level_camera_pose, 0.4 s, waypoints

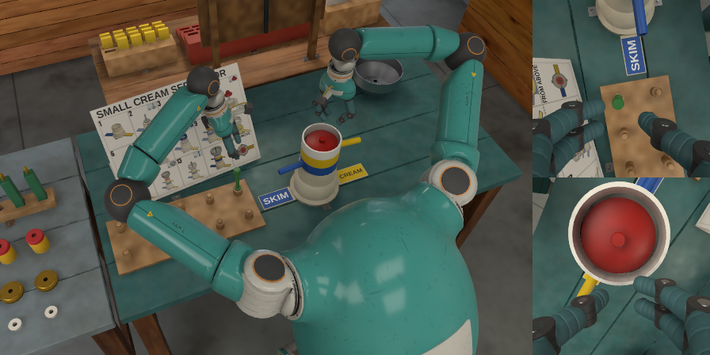R 191 929 895, 2 100 3, -84 0 55, 22, tips 0 -20 146, 12 19 147, -12 19 147. L -64 966 818, 26 97 4, 17 0 -99, 30, tips 0 24 146, 12 -23 146, -12 -23 147. Base. Camera 1174, 1 80 60, 100 -2 0
R548732474502600503416500555022t500500500i500500500m500500500 L484742455526597504517500401030t500500500i500500500m500500500 B500500500

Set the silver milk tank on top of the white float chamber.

R565735505504599510406500533023i500501500m500501500 L484741455526597504517500401030t500500499
